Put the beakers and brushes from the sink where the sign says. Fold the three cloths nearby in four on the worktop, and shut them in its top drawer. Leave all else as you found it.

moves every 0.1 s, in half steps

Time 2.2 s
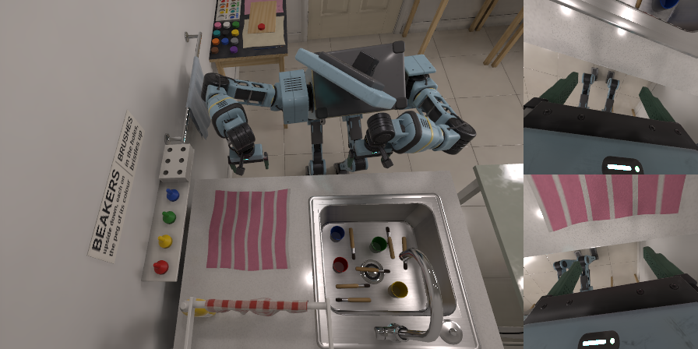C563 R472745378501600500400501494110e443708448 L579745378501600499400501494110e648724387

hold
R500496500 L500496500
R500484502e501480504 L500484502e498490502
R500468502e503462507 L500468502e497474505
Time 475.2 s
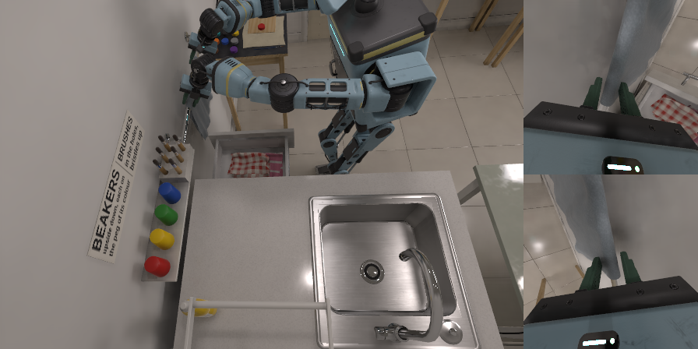C563 R412728503445583492416445499032e494705560 L410726450445583500583555501031e508685414

L500500500500500500497
R500500500500500500497
L500500500498500500497
R500500500500500500497
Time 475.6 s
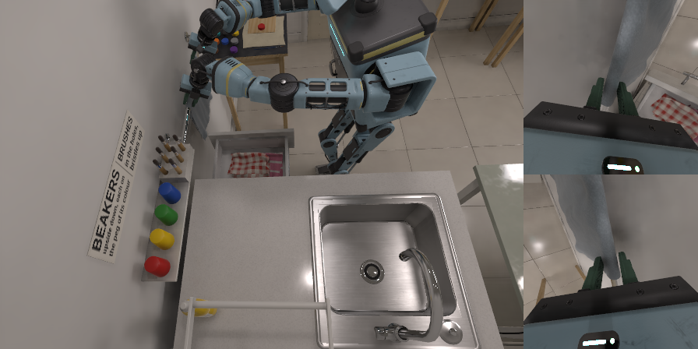C563 R412728503445583492416445499029e494705560 L410726450445584499584555501025e508685414

L500500500500500500497
R500500500500500500497
L500500500500500500497
R500500500500500500497
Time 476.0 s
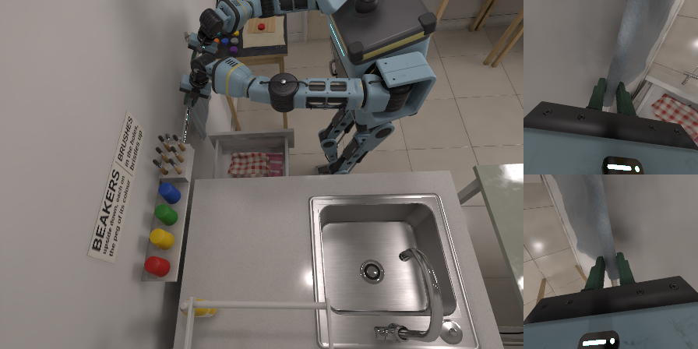C563 R412728503445583492417445499021e494705560 L410726450445584499584555501020e508684414

L502500500500500500497
R500500500500500498497
hold
R500500500500500500497
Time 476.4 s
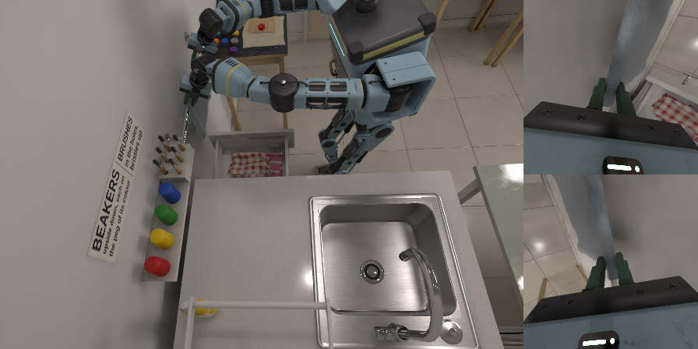C563 R412728503446584493416446499020e494705560 L410726450445583499583555500020e508684414

hold
hold
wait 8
R502498500 L502498500
R502496500
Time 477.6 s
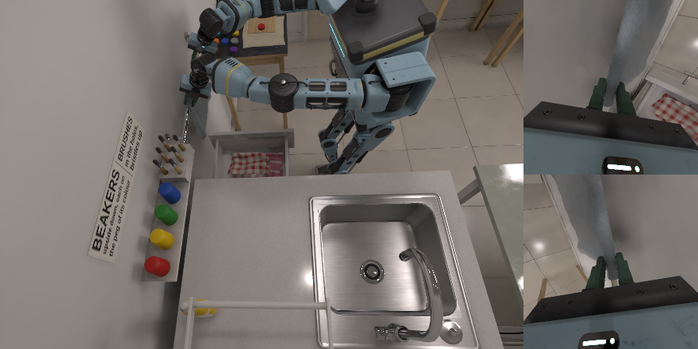C563 R412728503446584492416445500020e494705560 L410726450445583499583555500020e508684414

R504494499 L504496501
L504494501
R506492499 L506492501500500500497
R506490499 L506490501
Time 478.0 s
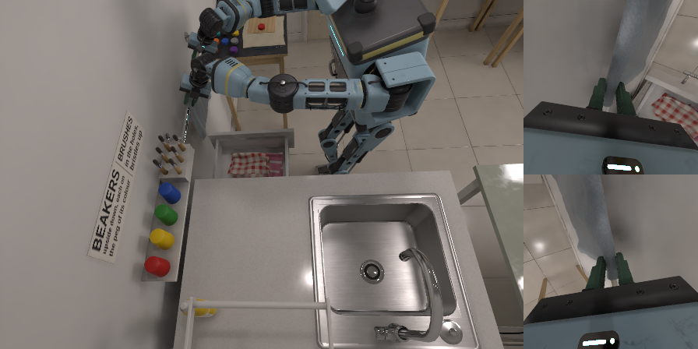C563 R413728503446584493416446500020e494705560 L410726450445584499584555500020e508684413

R506492499 L506492499502498500500
R506492499 L506492499
R506494499500498500497 L504494499
R502496500500500500497 L504494501
